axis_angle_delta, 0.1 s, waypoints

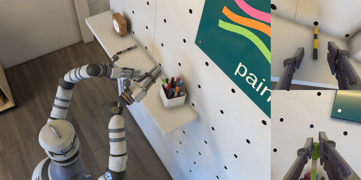R 522 -11 1519, 93 17 33, 10 -97 21, 12. L 531 196 1293, 89 -15 -44, 3 -92 38, 50. Camera 118 -564 2330, 28 51 -81, 87 -49 0

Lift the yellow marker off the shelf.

right position: 2.6 -0.7 -0.2; rotation: 0.82 0.20 0.54 0.2; gripper: 0.7
left position: 2.7 -0.5 -2.0; rotation: -0.01 0.88 -0.47 12.9; gripper: 2.5
